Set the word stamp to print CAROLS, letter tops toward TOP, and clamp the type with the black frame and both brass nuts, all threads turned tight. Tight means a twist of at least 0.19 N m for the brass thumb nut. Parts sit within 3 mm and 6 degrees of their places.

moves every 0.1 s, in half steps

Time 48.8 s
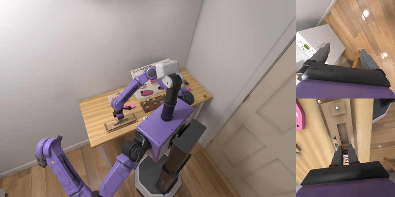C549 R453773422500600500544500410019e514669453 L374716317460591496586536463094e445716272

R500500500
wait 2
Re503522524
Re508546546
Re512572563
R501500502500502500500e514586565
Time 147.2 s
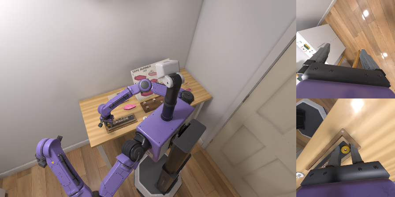C549 R431776412500600500400500505032e503690442 L374716317460591496586536463094e445715272

R502500499500358500500e502536520
R500500500500356500500
R500500500500356500500e505534517
R500500500500356500500
R501500502500356500500e504532513 Le500498500
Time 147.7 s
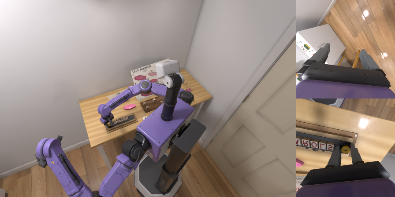C549 R431776412500600500441500419032e504696446 L374716317460591496586536463094e445716272

R501500502502356499500
R502500499500354500500e506534511
R500500500500356500500
R500500500500356500500
R500500500500356500500e503528503
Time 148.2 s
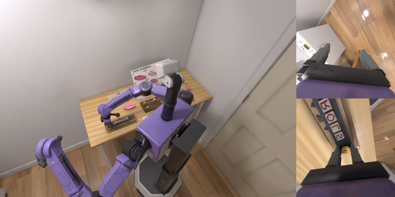C549 R431776412500600500535500406032e504702448 L374716317460591496586536463094e445715272

R500500500500356500500
R502500499500356500500e506530505
R501502502501356502500
R500500500501354502500e506524505
R500500500500354500500
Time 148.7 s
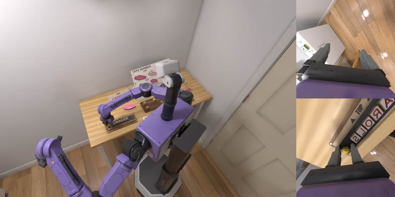C549 R431776412500600500598500479032e505707448 L374716317460591496586536463094e445715272

R500500500502356499500e503526497
R500500500500356500500
R500500500500356500500e506524500
R501500502500356500500
R501500502500356500500e503524497
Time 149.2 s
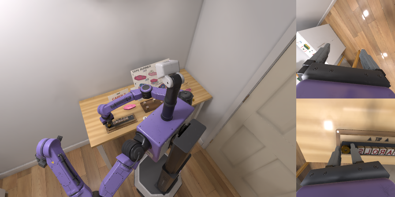C549 R431776412500600500571500571032e506712448 L374716317460591496586536463094e445715272

R500500500500356500500
R500500500500356500500e505524496
R502500499500354500500
R502500499500362500500e503520497
R501500502500400500500
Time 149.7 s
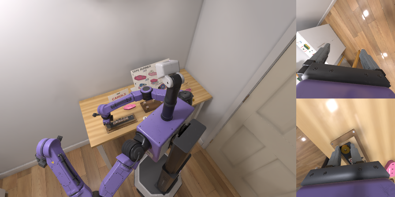C549 R431776412500600500479500598032e507715447 L374716317460591496586536463094e445715272

R500500500500442500500
R500500500
R500500500500494500468
hold
R501500502
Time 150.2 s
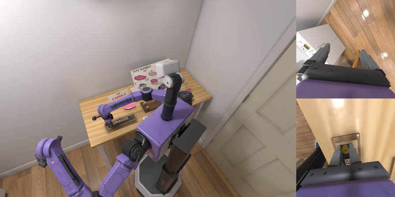C549 R431776412500600500456500590025e507717447 L374716317460591496586536463094e445715272

hold
R501500502500508500500
R501500502500544500500
R501500502500588500500e501492504
R501500502501624502500
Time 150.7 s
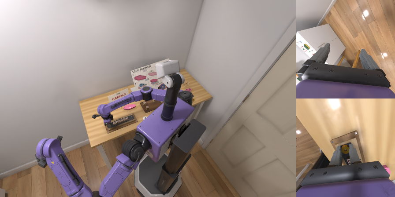C549 R431776412500600500481500598025e507716447 L374716317460591496586536463094e445715272

R501500502501640502500e500486506
R501500502501644502500
R501500502500644500500e497480503
R501500502500644500500
R501500502500646500500e496480501
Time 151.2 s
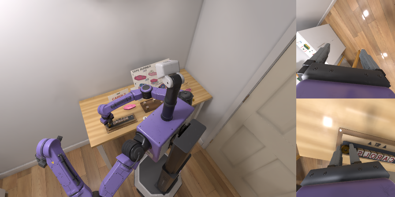C549 R431776412500600500571500570025e506712448 L374716317460591496586536463094e445715272

R501500502500646500500
R501500502500646500500e498484501
R501500502500646500500
R501500502500646500500e495482497
R501500502500646500500
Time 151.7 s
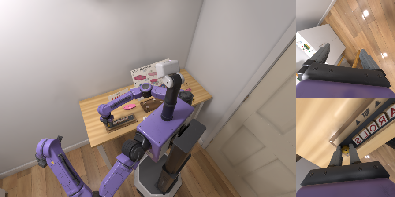C549 R431776412500600500597500477025e505708448 L374716317460591496586536463094e445715272

R501500502500646500500e495478497
R501500502500646500500
R501500502500646500500e494476495
R501500502500646500500
R501500502500644500500e494478494
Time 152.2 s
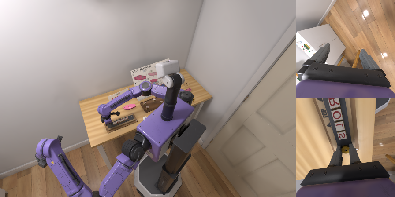C549 R431776412500600500533500406025e505703448 L374716317460591496586536463094e445715272

R501500502500644500500
R501500502500646500500e493476492
R501500502500646500500
R501500502500646500500e497470490
R501500502500646500500
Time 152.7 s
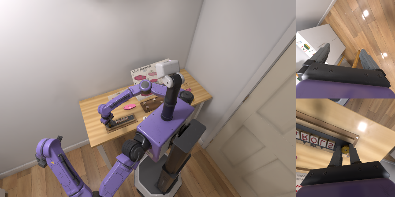C549 R431776412500600499438500421025e504697446 L374716317460591496586536463094e445715272

R501500502502646499500e495474485
R501500502502646499500
R501500502500640500500
R500500500500602500500
R500500500500560500500
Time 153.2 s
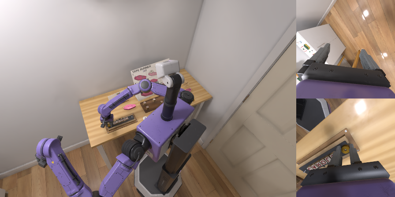C549 R431777412500600500400500498026e503691443 L374716317460591496586536463094e445715272

R500500500
hold
hold
hold
hold
R499500498500518500500e500502500
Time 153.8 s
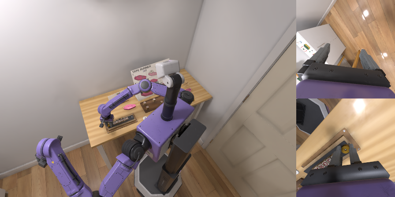C549 R431777412500600500400500505025e503691442 L374716317460591496586536463094e445715272

R499500498500536500500
R500500500500550500500
R500500500500556500500
R500500500500554500500
R500500500500550500500e500492494
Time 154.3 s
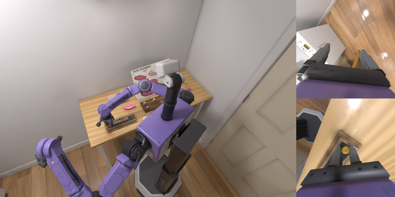C549 R431777412500600500407500536025e502689441 L374716317460591496586536463094e445715272

R501500502500536500500
R501500502501522502500
hold
hold
hold
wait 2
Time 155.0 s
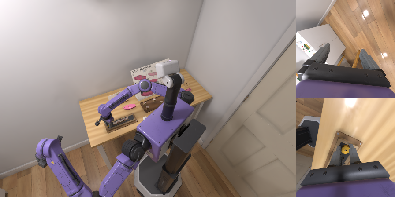C549 R431777412500600500412500548025e503688441 L374716317460591496586536463094e445715272

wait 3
R501500502
hold
hold
R501500502500504500500
R501500502500506500500
R501500502500508500500
hold
hold
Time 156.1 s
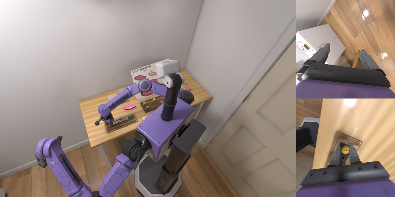C549 R431777412500600500414500550025e503688440 L374716317460591496586536463094e445715272

hold
R501500502500504500500
R501500502500506500500
hold
hold
hold
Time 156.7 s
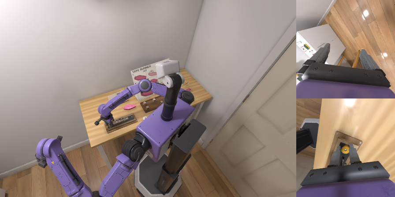C549 R431777412500600500415500552025e503688440 L374716317460591496586536463094e445715272

R501500502500502500510
R501500502500502500507
R500500500500494500500
R500498500500454500500
R499498498500410500500e503520516
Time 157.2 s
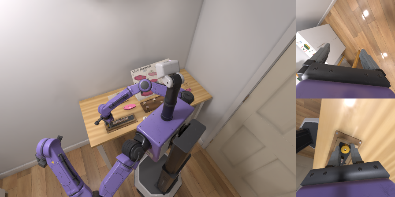C549 R431777412500600500412500548032e503688441 L374716317460591496586536463094e445715272

R500500500500372500500
R501500502500366500500e505532523
R501502502500404500500
R500500500500452500500
R500500500
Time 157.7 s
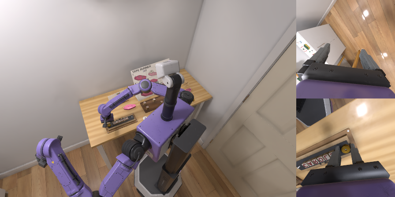C549 R431777412500600500402500478032e503693444 L374716317460591496586536463094e445715272

hold
hold
hold
R500500500500508500500
R500500500500512500500
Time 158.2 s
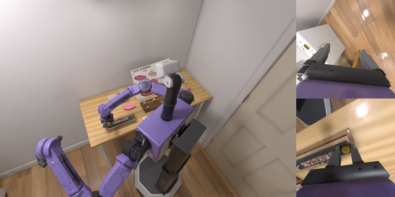C549 R431777412500600500402500479032e503693444 L374716317460591496586536463094e445715272

R500498500500512500500
hold
hold
hold
R500500500500500500468
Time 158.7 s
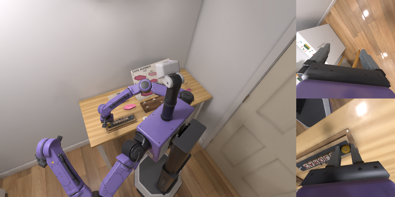C549 R431776412500600500401500483032e503692444 L374716317460591496586536463094e445715272

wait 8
R501500497
hold
hold
R500500500500508500500
R500500500500512500500
R500500500500514500500
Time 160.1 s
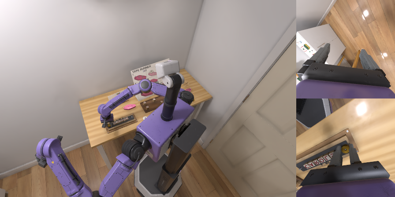C549 R431776412500600500401500485025e503692443 L374716317460591496586536463094e445715272

hold
hold
hold
hold
R500500500500508500500
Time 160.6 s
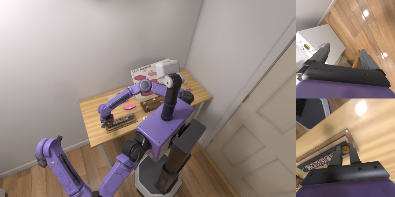C549 R431776412500600500401500489025e503692443 L374716317460591496586536463094e445715272

R500500500500514500500
R500500500500514500500
hold
hold
hold
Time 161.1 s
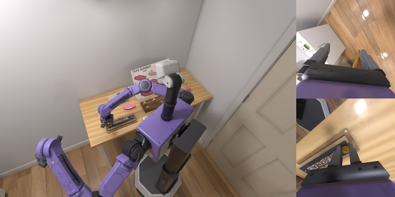C549 R431776412500600500400500494025e503691443 L374716317460591496586536463094e445715272

R500500500500510500500
R500500500500514500500
R500500500500514500500
hold
hold
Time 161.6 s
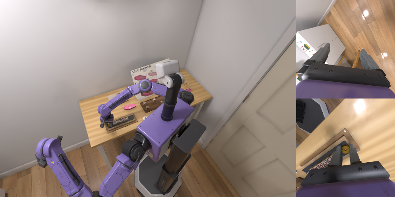C549 R431776412500600500400500501025e503691442 L374716317460591496586536463094e445715272

hold
R500500500500508500500
R500500500500514500500
R500500500500514500500
hold
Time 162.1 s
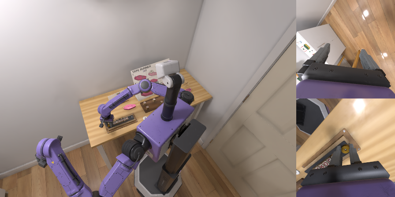C549 R431776412500600500400500506025e503691442 L374716317460591496586536463094e445715272

hold
hold
R500500500500508500500
R500500500500514500500e501502502
R500500500500514500500
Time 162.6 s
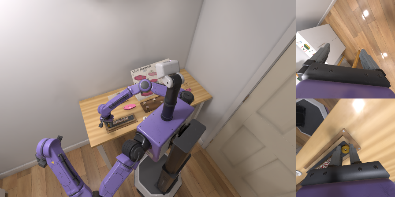C549 R431776412500600500401500511025e503690442 L374716317460591496586536463094e445715272

hold
hold
hold
hold
R500500500500508500500
R500500500500514500500
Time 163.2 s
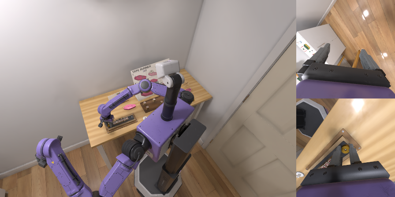C549 R431776412500600500401500515025e503691442 L374716317460591496586536463094e445715272

hold
hold
hold
hold
R500500500500508500500
R500500500500514500500
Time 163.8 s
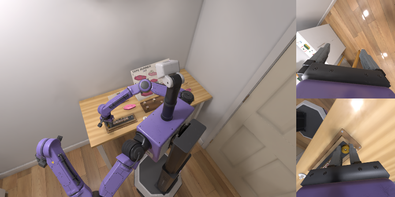C549 R431776412500600500402500520025e503690442 L374716317460591496586536463094e445715272

R500500500500514500500
hold
hold
hold
R501500502501508502500
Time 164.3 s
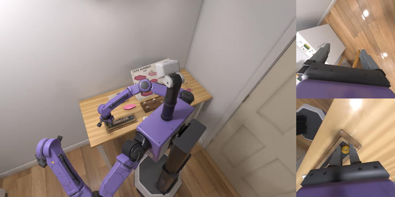C549 R431776412500600500403500525025e503690441 L374716317460591496586536463094e445715272

R501500502501514502500
R501500502500514500500
hold
R500500500
hold
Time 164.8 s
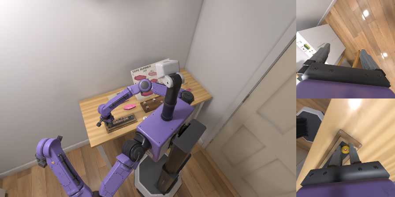C549 R431776412500600500405500531024e503689441 L374716317460591496586536463094e445715272

hold
R500500500500508500500
R500500500500514500500
R500500500500514500500
hold
hold
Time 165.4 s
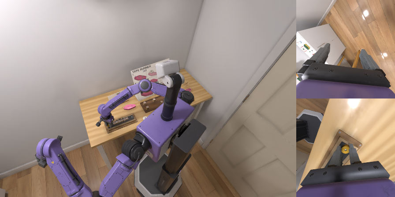C549 R431776412500600500407500536025e503689441 L374716317460591496586536463094e445715272

hold
R500500500500502500511
hold
hold
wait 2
R500494500500496500500
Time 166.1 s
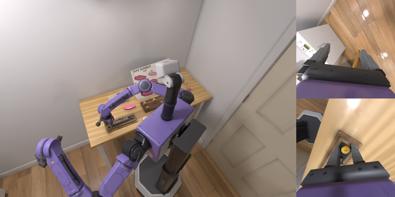C549 R431777412500600500407500537036e502689441 L374716317460591496586536463094e445715272

R501484502501490502500
R501462502499480504500e510480520
R505440509500474508503e519462534
R520426536499472517500e541438569
R539424570501472525500e569420598
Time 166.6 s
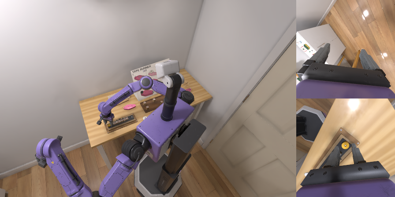C549 R431769413496600500403496525039e505684445 L374716317460591496586536463094e445715272

R556440600503474530500e591418616
R570460616508474531500e606432618
R576480623512474530500e611446608
R581492623515474529500e614458596
R585498622519476526500e616464581
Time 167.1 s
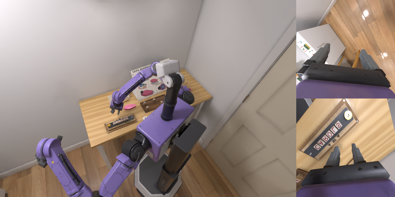C549 R444761435475597503404475506039e525670467 L374716317460591496586536463094e445715272

R590498620521478521500e616472570
R596498619523478514500e617478560
R599498616526478509500e617486551
R604500612526478502500e616492543
R609500608526480496500e618496536
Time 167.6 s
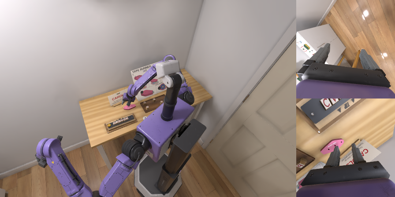C549 R463760459463592513408464486039e549666480 L374716317460591496586536463094e445715272

R615502604524480490500e620500529
R620502601523482486500e622506522
R625502597522480483500e626510515
R627502592521482481500e628518508
R632500586521480479500e636526499
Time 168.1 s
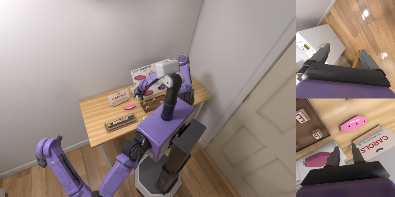C549 R486760479467592522409475468039e574667485 L374716317460591496586536463094e445715272

R636502579518482478500
R642502573518480478500
R640502565516482476500e650576472
R614502548513486481500
R583502531508490485500
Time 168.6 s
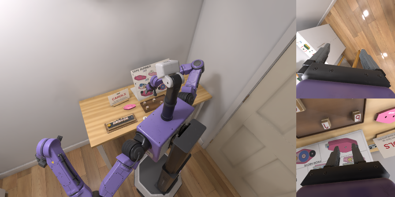C549 R513760493475592529412491454039e604679481 L374716317460591496586536463094e445715272

R557502522507494487500
R542502514505494488500e555600481
R538502513505494490500e551668467
R542502514503494491500e544700453
R547502515503496491500e533672446
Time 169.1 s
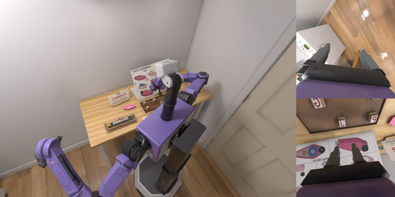C549 R521760495479593531414497449039e617705475 L374716317460591496586536463094e445715272

R569502520505494488500
R601502527509490481500
R635502531509486474500e553596383
R658504530507484470500e550580373
R669504523502482468500e543560375
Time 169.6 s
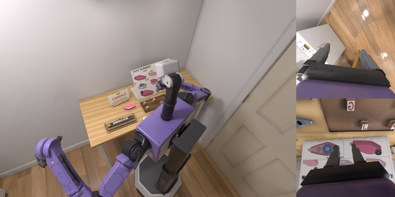C549 R540760500485593533419508442039e625730456 L374716317460591496586536463094e445715272

R668504514495480464500e537534392
R668504506486480462500e533512410
R665504498479480460500e534488428
R667504491475480460500e544456440
R665502486471480461500e547438450
